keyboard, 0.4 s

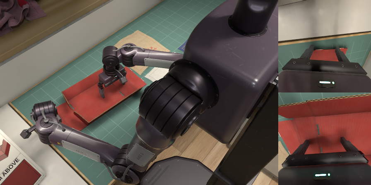R -94 964 767, -1 100 1, -74 0 -67, 110. L -325 950 527, -16 97 17, -63 -24 74, 75. Base. Camera 979, 2 79 61, 100 -3 0

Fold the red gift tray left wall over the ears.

L> d2 r14 w1 q2 x1
